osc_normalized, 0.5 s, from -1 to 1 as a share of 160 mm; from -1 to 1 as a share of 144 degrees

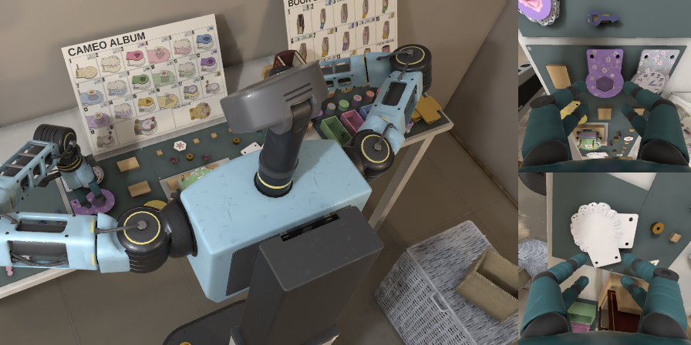R 395 -246 74, 2 -7 -100, 95 31 0, 47, tips 19 -32 131, 19 32 131, -19 32 131, -19 -32 131. L 417 261 70, 0 -21 -98, 100 0 0, 48, tips 19 32 131, 19 -32 131, -19 -32 131, -19 32 131. Base. Camera -371 351 1204, 48 -36 -80, -46 -88 12

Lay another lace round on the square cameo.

[0.027, -0.042, 0.001, -0.005, -0.004, 0.072, 0.15, 0.000, 0.000, 0.000, 0.000, 0.000, 0.000, 0.000, 0.000, 0.000, 0.000, 0.000, 0.000, 0.000, 0.000, 0.000, 0.000, 0.000, 0.000, 0.13, 0.000, 0.000, 0.000, 0.000, 0.000, 0.000, 0.000, 0.000, 0.000, 0.000, 0.000, 0.000, 0.000, 0.000, 0.000]
